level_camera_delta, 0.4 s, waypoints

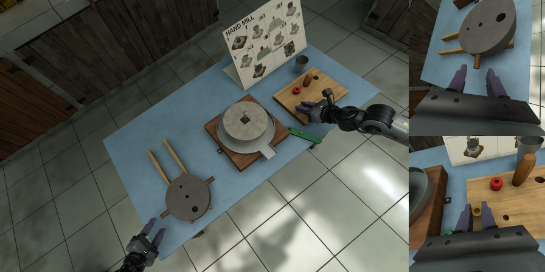R 285 807 474, -47 59 66, 81 0 58, 23. L -317 773 -4, 18 64 75, 45 62 -64, 45. Base. Camera 867, -16 90 41, 98 18 0

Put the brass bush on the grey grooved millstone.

R398401466500499500479 L500500500 B500500500
